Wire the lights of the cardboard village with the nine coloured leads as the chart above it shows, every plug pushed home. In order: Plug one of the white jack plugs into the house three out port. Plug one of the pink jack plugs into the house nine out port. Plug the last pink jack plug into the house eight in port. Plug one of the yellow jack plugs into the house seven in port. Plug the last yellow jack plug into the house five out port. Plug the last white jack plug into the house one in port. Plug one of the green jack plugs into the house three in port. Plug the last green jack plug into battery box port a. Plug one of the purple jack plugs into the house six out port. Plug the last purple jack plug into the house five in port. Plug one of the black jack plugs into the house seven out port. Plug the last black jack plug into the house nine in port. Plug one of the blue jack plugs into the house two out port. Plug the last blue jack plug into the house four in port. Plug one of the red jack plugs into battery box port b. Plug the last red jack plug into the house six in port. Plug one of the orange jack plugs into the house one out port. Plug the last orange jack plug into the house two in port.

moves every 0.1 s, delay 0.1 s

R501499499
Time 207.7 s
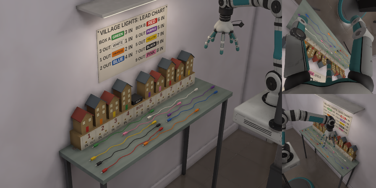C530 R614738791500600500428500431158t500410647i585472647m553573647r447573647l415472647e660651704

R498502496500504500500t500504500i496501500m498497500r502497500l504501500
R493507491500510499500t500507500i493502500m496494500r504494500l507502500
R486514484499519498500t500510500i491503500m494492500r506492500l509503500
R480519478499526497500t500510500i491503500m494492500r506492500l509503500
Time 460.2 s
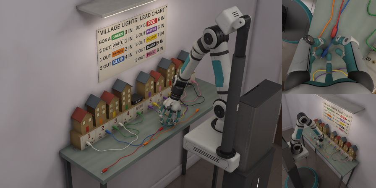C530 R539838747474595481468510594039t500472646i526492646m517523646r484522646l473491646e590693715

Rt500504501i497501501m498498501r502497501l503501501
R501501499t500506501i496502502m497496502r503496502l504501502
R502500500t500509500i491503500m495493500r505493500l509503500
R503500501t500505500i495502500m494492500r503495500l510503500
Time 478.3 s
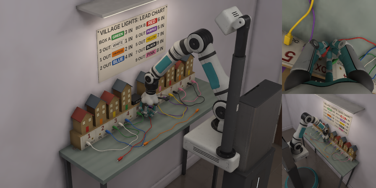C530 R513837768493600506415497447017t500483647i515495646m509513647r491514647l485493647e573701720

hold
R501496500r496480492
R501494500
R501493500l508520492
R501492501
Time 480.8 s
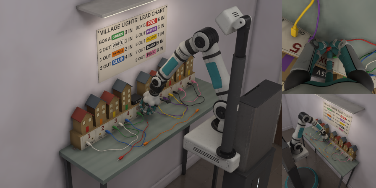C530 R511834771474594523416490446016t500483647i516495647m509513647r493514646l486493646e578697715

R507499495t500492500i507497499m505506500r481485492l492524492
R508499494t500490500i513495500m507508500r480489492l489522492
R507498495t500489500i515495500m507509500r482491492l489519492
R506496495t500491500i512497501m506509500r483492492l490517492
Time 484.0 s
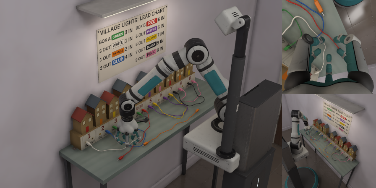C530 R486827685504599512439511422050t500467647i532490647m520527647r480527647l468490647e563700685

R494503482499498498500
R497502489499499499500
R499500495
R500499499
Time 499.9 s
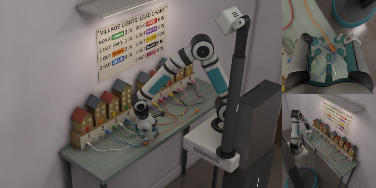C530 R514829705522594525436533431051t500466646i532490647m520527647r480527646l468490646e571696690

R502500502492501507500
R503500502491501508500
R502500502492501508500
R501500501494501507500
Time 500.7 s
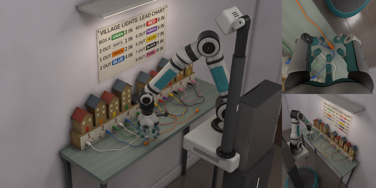C530 R514829706508599509431512429051t500466646i532490647m520527647r480527646l468490646e578693693

R505505506504500496500t500503500i497501500m498497500r502498500l503501500
R509512512508500491500t500504500i495502500m497496500r503497500l504501500
R509516513509500490500r503497500l504501500
R507516512509501492500i497501499m498497499r502498499l503501499
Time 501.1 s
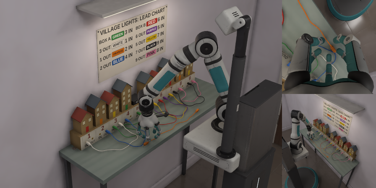C530 R516832708514598515432521430046t500469646i530490647m518525647r481525646l470490646e574694693

R506513507506500495500t500505498i492502497m495493496r505493497l508503497
R503509503502500498500t500499500i499500500m499499500r499500500l499500500
R502505501t500502499i496501499m497496499r502497499l504501499
R501503500t500506498i492503497m495493497r505494497l508503497
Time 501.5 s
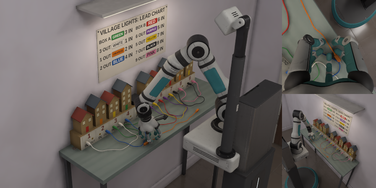C530 R518838712523595523434532432037t500472645i524492645m515520645r484521645l475492645e566698693

R499501497t500510497i488504494m492489494r508490495l513504495
R497500495t500497502i505498502m503505502r498503502l496499502
R496499494t500494503
R496499495
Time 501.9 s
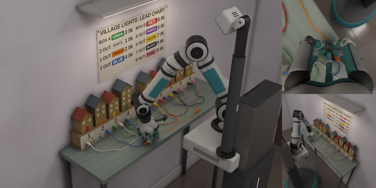C530 R517839711523595523434532432022t500478644i517494642m510514642r489515642l483494643e565699693

R496499495
R496499495t500502500i499501501m500499501r500500501l501500501
R498499496t500505500i495502500m497496500r503496500l505501500
Rt500509500i492503500m495493500r505493500l508503500
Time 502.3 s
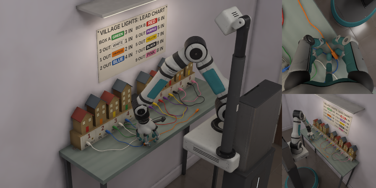C530 R515839709523595523434532432039t500472647i526491647m516522647r484522646l474491647e564700692

R500499499t500510500i490503500m494491500r506491500l510503500
Rt500502499i497501499m498497499r501498499l503501499
R500499499t500502497i495502496m496496496r503496496l505502496
Rt500504496i491503493m493493493r507493493l508503493
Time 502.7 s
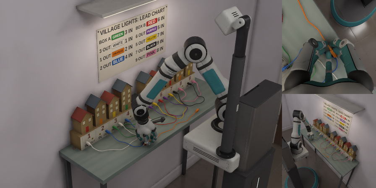C530 R514839708523595523434532432023t500482646i518494647m513515647r487516647l482494647e564700691

R500499499t500507496i489504493m492491492r509491493l510503493
Ri492502496r508493495l508502496
R500499499t500504499m492494496r508494496
Rt500500501i501500501m494498498r506498498l499500501
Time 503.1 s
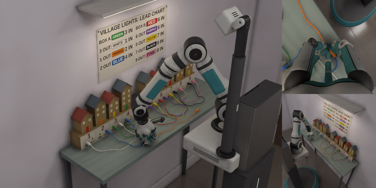C530 R514839707523595523434532432014t500486642i509497640m512510643r488510643l491497640e563700691

R501497500t500502499i499501500m492496497r507496497l501501500
R501495500t500504498i497502499m491495496r508495496l503501499
R501491500i496502498r509494495
R501487500m491494495
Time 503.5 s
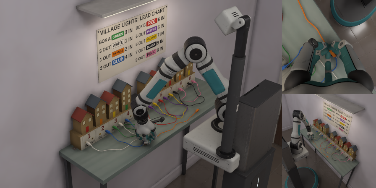C530 R513838707523595523434532432013t500486643i508497641m512509643r488510643l491497640e564700691

R501483500l503501499
R501483500
R502489500
Ri497502498
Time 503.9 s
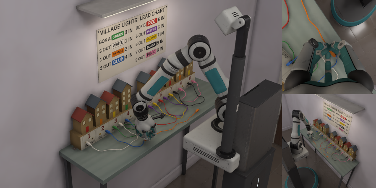C530 R513832707522595523434532432012t500487643i508497641m512509644r488509643l492497641e568697691

R501499501
hold
hold
hold
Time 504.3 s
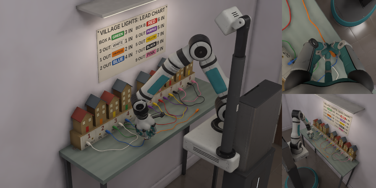C530 R513831707523595523434532432012t500487643i508497641m512509644r488509643l493497641e569697691

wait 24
R495495492500503501500t500501500i500501500m493497497r507497497l500500501
R486490484500508502500t500503499i498501499m491495496r508495496l502501499
R474489479500517504500t500504498i497502498m491494495r509494495l503501498
R465491477500525506500t500505498i496502498l504502498
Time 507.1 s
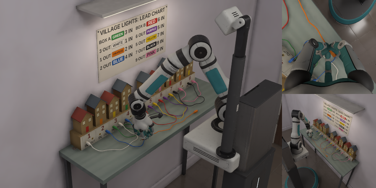C530 R509829703522595521427531439013t500487643i508497641m512509644r488509644l492497641e568697690

R461494479500529508500m490494494
R461497482499530509500t500502499i499501500m492497496r507497497l500501500
R462499485499530509500t500504498i497501498m491494495r509495495l503501498
R463499486499530508500t500505498i496502498m490493495r510493495l504501498
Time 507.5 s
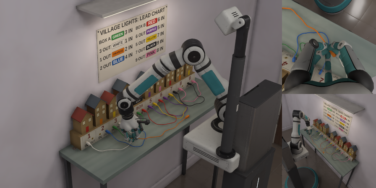C530 R492827694519598512405521476013t500487644i508497641m512509644r488510644l492497641e561701688

R462500487499530508500m490493494r510493494
R462501490500531509500i495502498l504502498
R462504495500531509500t500506497m489493493r510493494l505502497
R461506499500530509500i495502497
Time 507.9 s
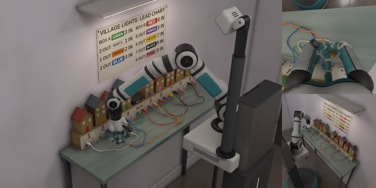C530 R474828689511599505403510521012t500487644i507497641m512509645r488509644l493497641e553707688

R460509504500530509500i495502497
R462510507499529509500t500505497m490493494l504501498
R469511508499523507500t500505498i496502498r510494495
R477510508500515505500t500504498m490494495l503501499
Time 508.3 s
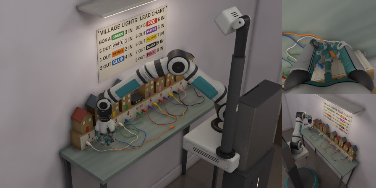C530 R457832690501600502420499560012t500488644i507497641m512509645r488509645l493498641e545715689

R486508507500507503500i497501499r509494495
R493505506500502502500t500496503i508497505m498504502r502504502l492497505
R498502504t500496502m498505502r502505502
Rm498505502r503505502
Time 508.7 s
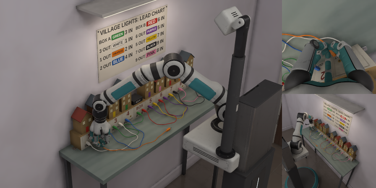C530 R451836693498600502427497568016t500485646i509496644m512510647r488511646l490497644e540720691

R501499500m496504500r504503500
Rr505501499
Ri501500500m495502499r505500499l499500500
Rm494501498r506499498
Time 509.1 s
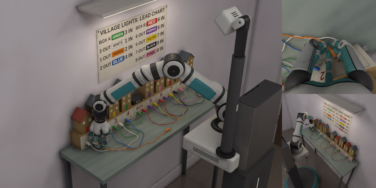C530 R450836693497600502427497568021t500484646i515495647m512515648r488516648l485495647e540720691

hold
Rm493500498r507498498
Rm493499498r507497497
Rm492499498
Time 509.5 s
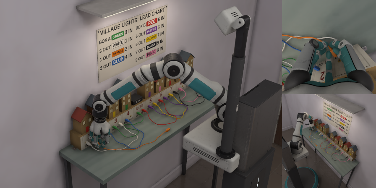C530 R450836693497600502426497568021t500484646i515495647m512515648r488516648l485495646e540720691

R501498501m492498498r508497497
R499498503m492498497r508497496
R498499503m491498497r509496496
R499499503
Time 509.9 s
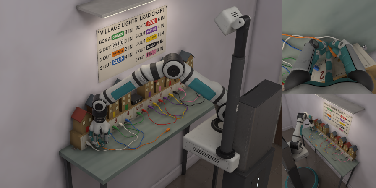C530 R450836694497600502427497568020t500484646i515495647m512514648r488515648l485495646e540721691

R499499502
R499499502m490498497r510496496
R499499502
R500499502m490498496r511496496
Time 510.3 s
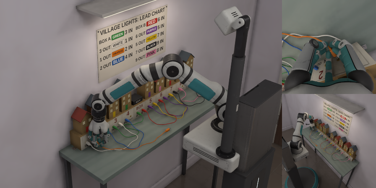C530 R449836695497600502427497568019t500484646i515495647m511513647r488514647l485495646e539722691

hold
Rm489499496r512496495
hold
Rr512497495
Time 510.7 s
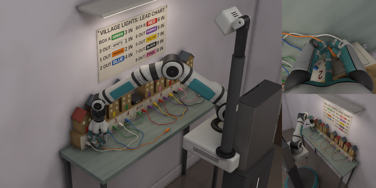C530 R449836695497600502426497568018t500484646i515495647m511513647r488513647l485495646e539722691

Rm488499496r513497495
hold
R502498499
R504498498m487499495r514497494
R504499498
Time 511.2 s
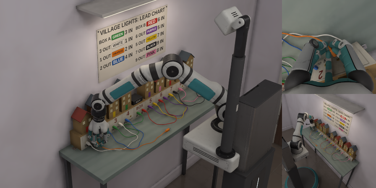C530 R449836695497600502426497568018t500484646i515495647m511513647r489513647l485495646e539722691

R504499498m487500495
Rm486500495r515497494
hold
hold
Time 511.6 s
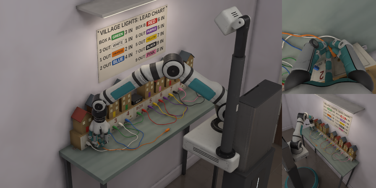C530 R450836694497600502426497568018t500484646i515495647m511513647r489513647l485495646e540721691

R500499500m485499495
hold
R499499501r516498493
R499498502m484499495
R499499502
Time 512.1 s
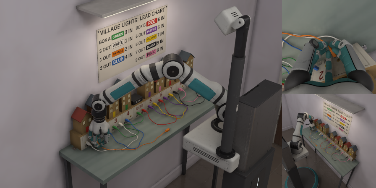C530 R449836694497600502426497568018t500484646i515495647m511513647r489513647l485495646e539721691

R499499502r516498493
R499499502m483499494
Rr517498494
Rm482499494
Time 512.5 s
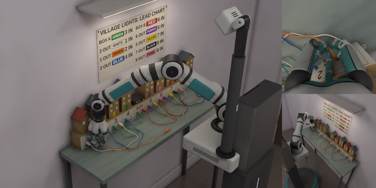C530 R448836695497600502426497568018t500484646i515495647m511514647r489513646l485495646e539722692

R501498501
Rm482498493r518497493
hold
Rr519497493
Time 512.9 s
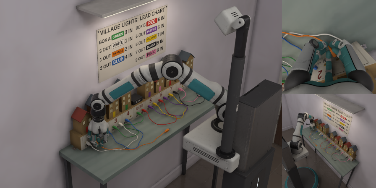C530 R448836695497600502426497568018t500484646i515495647m511514647r489513647l485495646e539722692

Rm481498493
R501499500m481498492
R501498500
R501496500501500501500r520498492
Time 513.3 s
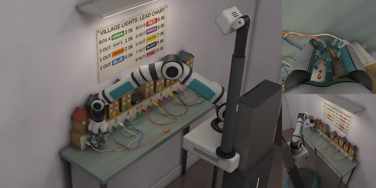C530 R448836695497600502426497568018t500484646i515495647m511514647r489513647l485495646e539722692

R501494500m480498492
R501494500501501501500
R501494500501501501500r520498491
R501494500502500502500
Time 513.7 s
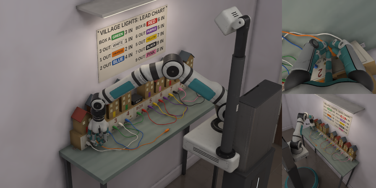C530 R448835695496600503427495568018t500484646i515495647m511513647r489513647l485495646e539721691

R501495501m479498491r521498491
R501496501502500503500
R500497502504500504500
R499499502505500505500
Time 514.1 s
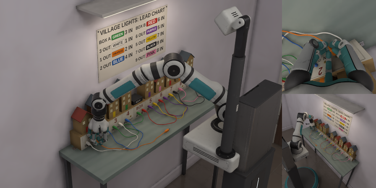C530 R448833695494600505427492568018t500483646i515495647m511513647r489513647l485495646e541720691

R498500503505500506500m478498491r522498491
R497499504506500508500t500501500
R497499504507500509500
R497499504508500509500t500502500r522499491
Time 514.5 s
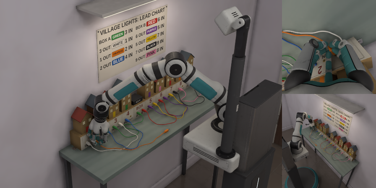C530 R447834696486598513428481567018t500482647i515495647m511513647r489512646l485495646e542718689

R496499504507500507500
R495498504505500506500t500503499m477500491
R495498505504500505500m477501492r523502492
R495497505503500504500t500504499m477502492
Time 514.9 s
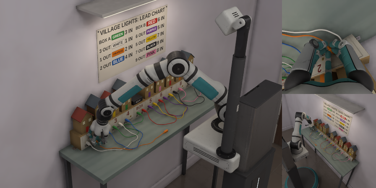C530 R446834697477595521430469564016t500482648i515495647m511510646r489510646l485495647e544716687

Rt500504498m477503492r524504492
R496497505501500502500t500505498m477504492
Rr524505493
Rt500505498m476504492r525505492
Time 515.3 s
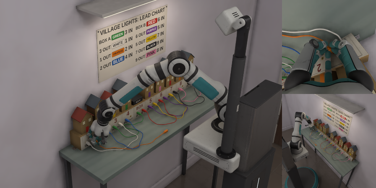C530 R445834697474594523431465564016t500482647i515495647m511511646r489510646l485495647e544715687

Rm476504492r525505492
R500498501t500501498i504499500m478508493r523509493l497499500
R504498497t500496498i507498500m480512493r521513493l493498500
R507499494t500491499i510497500m483515493r518516493l490497500
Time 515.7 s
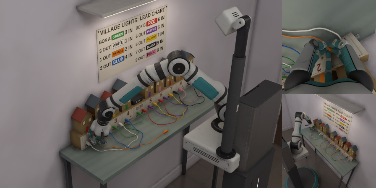C530 R446834698474594523431465564017t500484647i516495646m511513646r489512646l484495646e545715687

R508499494t500485500i511497500m486516493r515517493l489497500
R508497494t500483500i511497500m489516493r512517493l489496500
R507495494t500490501m489513493r512514493
R506491495t500496501m489509494r511510494
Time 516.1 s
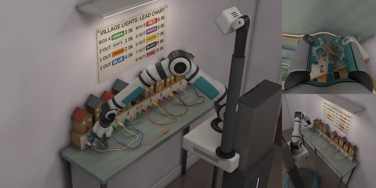C530 R448835695474594524431465564047t500470645i527491646m511530645r489530645l473491646e546714686

R504487495t500501501m500500499r501500499
R501483493m510492504r490491504
R498479490m511490505r488489505
R498483491m509493503
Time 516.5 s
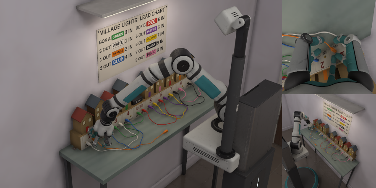C530 R449830693473593524432464564055t500467646i531490646m510535643r491536643l468489646e549711685

R500491495m505496501r495495501
hold
hold
R501499501r499500500
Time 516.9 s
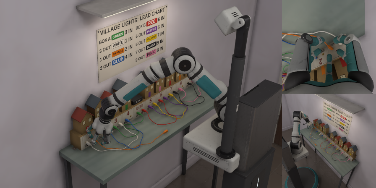C530 R448825690473593524432464563050t500467646i532490646m520527646r481527646l468489646e550710684

hold
hold
hold
R501498501
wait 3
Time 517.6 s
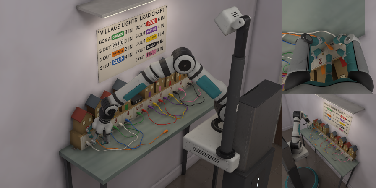C530 R448825690473593524432464564051t500467646i532490646m520527646r480527647l468489646e550710684

R512498504499501500500
R524497510497502499500
R537496516495503498500
R545495519494503497500
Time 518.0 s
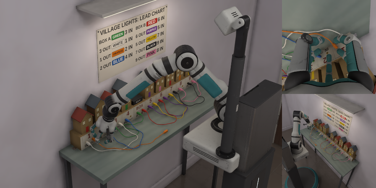C530 R455825693475594522433467566051t500467646i532490646m520527646r480527647l468489646e553707685

R550495521494504497500
R551496521494504497500
R550497521494504497500
R550498521494504497500
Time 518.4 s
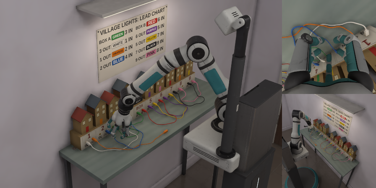C530 R476823702479597514435476572051t500467646i532490646m520527646r480527647l468489646e566698690

R550499521494504496500
R550499521494504496500
R550499521494504497500
R550500521494504497500
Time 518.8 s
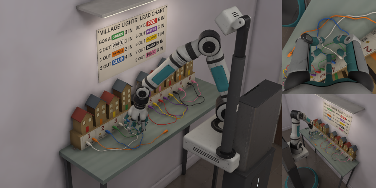C530 R497823711484599506439485578051t500467646i532490646m520527646r480527647l468489646e579692694

R550503521494504496500
R549506521494504496500
R549509521494504497500
R547510520494504497500
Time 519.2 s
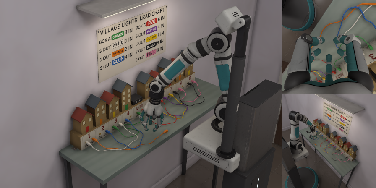C530 R519825720489599498443495582051t500467646i532490646m520527646r480527647l468489646e591689696

R538509517496503497500
R528506512497502498500
R519504508498501498500
R513503505499501499500
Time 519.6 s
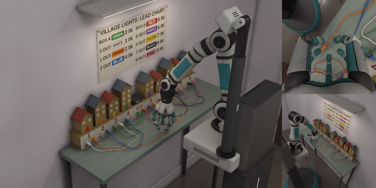C530 R534829726491599491446503584051t500467646i532490646m520527646r480527647l468489646e595689698

R506501503
hold
hold
hold
